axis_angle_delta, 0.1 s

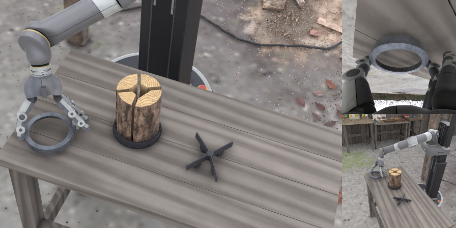R 745 135 42, 31 37 -87, -77 64 0, 140, tips 0 -83 177, 30 115 165, 0 79 179, -30 111 168. Camera 1458 968 1369, -57 -33 -75, -58 81 8

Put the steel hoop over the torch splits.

position: -0.8 0.3 5.6; rotation: -0.02 0.01 1.00 0.5; gripper: 12.5; thumb: 0.0 3.3 0.4; index: 0.0 -0.8 0.5; middle: 0.0 -5.1 0.1; ring: 0.0 -0.1 0.1
